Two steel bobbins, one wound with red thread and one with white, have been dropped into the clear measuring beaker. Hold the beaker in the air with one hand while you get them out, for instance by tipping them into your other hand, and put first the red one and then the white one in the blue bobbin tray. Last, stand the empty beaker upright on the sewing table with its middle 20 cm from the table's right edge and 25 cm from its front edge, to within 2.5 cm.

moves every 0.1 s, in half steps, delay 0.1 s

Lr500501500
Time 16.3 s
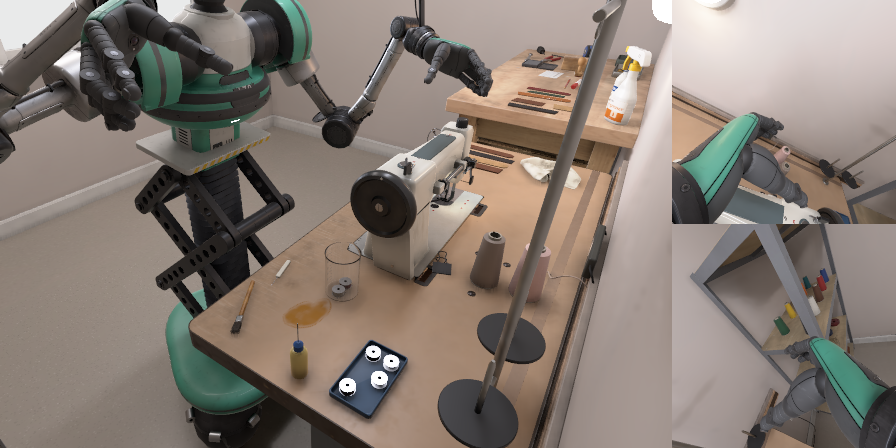C533 R467528356580542456451502413096t515488623i521606624m504606625r487607622l472604602e374561393 L567558474488542410401499513096t515512623i521394624m504394625r487393622l472396602e511610549

R500504502502500499500 L495500495t500496501i500505501m500505500r500505500l500503502
R501512504507498498500 L487500485500498500500r500505500
R500526508516496496500 L473500469t500496501i500504501m500505500r500504500l500503502
R501544513526494494500 L457500450500496500500t500494501i500502500m500500501r500502500l500502501
R501560519535492492500 L441502430500494500500t500498500i500501500m500501500
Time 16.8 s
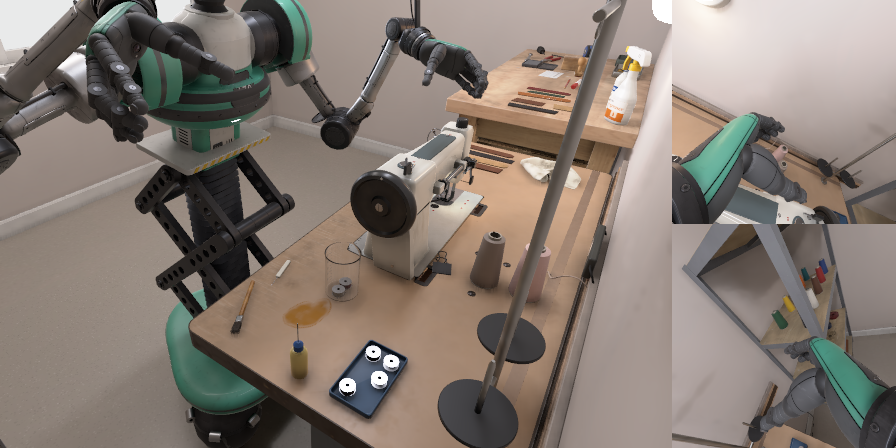C533 R467532358581543461453510412096t515488623i521606624m504606625r487607622l472604602e375564393 L564558470489542410401499511094t515508624i521399625m504399625r488398622l472399604e510611547

R503570521540492489500 L428502414502492500500
R502576523544490488500 L421502404502492500500t500502500e503494470
R502580525547490487500 L417502401500492500500e520484478
R502582527548490487500 L418508408500492498500e519484472
R503582528548490487500 L416512415500492500500e517482463
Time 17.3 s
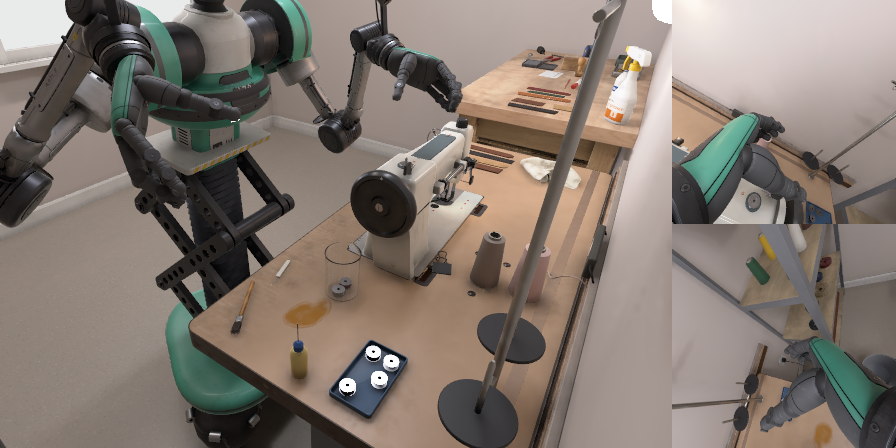C533 R468551365588544485463547420096t515488623i521606624m504606625r487607622l472604602e380581398 L545559447496543410400499504092t515507625i521400625m504400625r488399622l472400605e510610540

R504582526548488489500e498558543 L407518426502492500500e517480465
R502584525548488489500e485546546 L400526436502490500500e518476467
R502584527548490487500e488548550 L391536448502490500500e525472467
R502584527548490487500 L387544458502488500500e516474459
R506586526547488487500 L388548462502488500500e488490448
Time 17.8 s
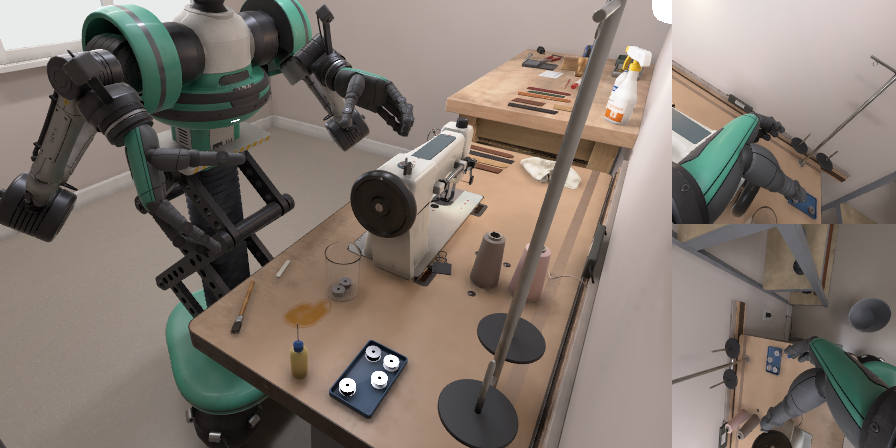C533 R469573373593534511477580445096t515488623i521606624m504606625r487607622l472604602e380597409 L520566430505544410400500494092t515507625i521400625m504400625r488399622l472400605e514605530

R509590523546488489500 L389550464502490500500e459504440
R511594521546490489500 L393552467502490500500e446512443
R514596520546490489500 L398554471502488500500e447508448
R517592516542490490500 L418564480500486500500e462504464
R517584513535492490500 L444576492496484499500e481504485
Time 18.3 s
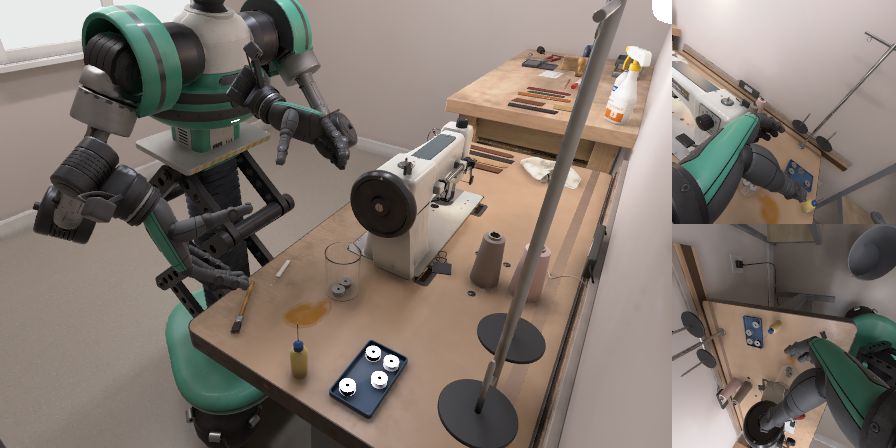C533 R472596379594514531492598481096t515488623i521606624m504606625r487607622l472604602e382609424 L493580422516545412402500482092t515507625i521400625m504400625r488399622l472400605e506604516

R515566508526494494500 L478592507494482499500e474526520
R511544505517496496500 L501604519490480498500e454552554
R505520503509498498500 L516614527490480498500e433566580
L523618532488480497500e435558581
R500500502 L523608531488480497500
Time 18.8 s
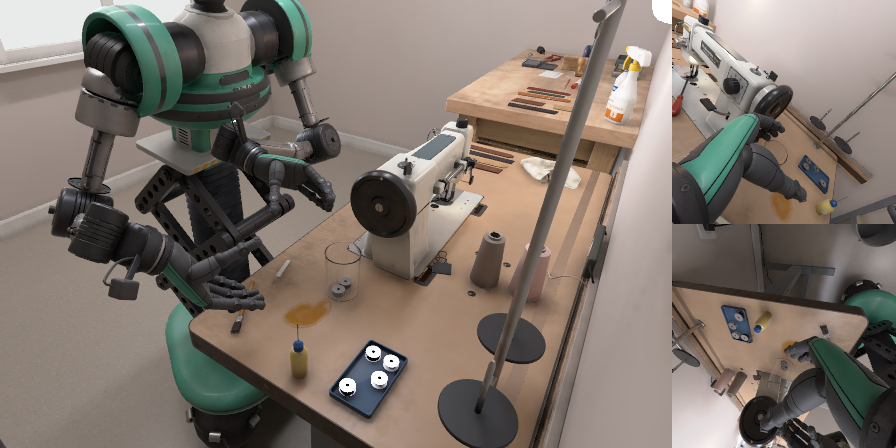C533 R475608381593503537497600498096t515488623i521606624m504606625r487607622l472604602e385612429 L491605425532538413406501465092t515507625i521400625m504400625r488399622l472400605e495613524

L521594524491482496500
L517568516495486497500e475512527
L510546511496492499500e472510522
L504524507e480506514
L503510505500498500500
